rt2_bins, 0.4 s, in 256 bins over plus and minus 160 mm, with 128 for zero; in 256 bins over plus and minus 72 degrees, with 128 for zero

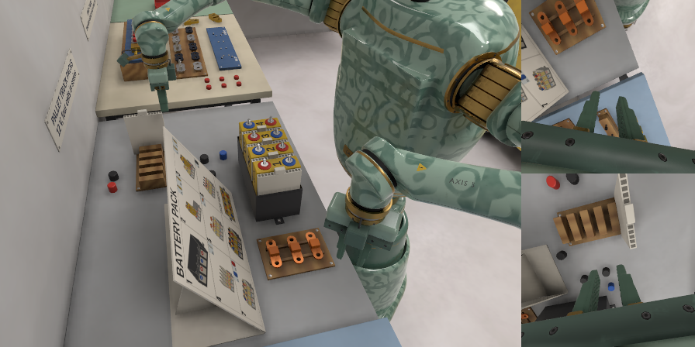R 558 -347 208, 1 1 -100, -18 -98 -1, 26. L 364 301 215, 1 0 -100, -65 76 0, 26. Base. Camera 675 588 772, -30 -67 -68, -91 40 1

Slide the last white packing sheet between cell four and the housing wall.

0 168 88 125 128 128 128 194 128 128 128 128 128 128 194 128 128 128
